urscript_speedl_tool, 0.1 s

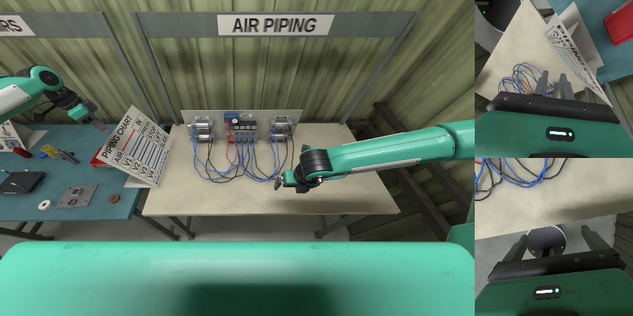R 211 559 277, 0 99 17, 100 0 -1, 110. L -520 436 466, 25 97 3, -64 14 76, 24. Base. Head 0 53. Camera 784, 0 80 60, 100 0 0

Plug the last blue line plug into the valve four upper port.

speedl(in_tool([0.000, 0.000, 0.000, 0.00, 0.00, 0.00]), a=5) # right
rq_move(0) # right
speedl(in_tool([-0.004, 0.095, 0.003, 0.09, -0.31, -0.68]), a=5) # left
rq_move(199) # left
set_base([0.000, 0.000, 0.00])
set_head([0.00, 0.00])
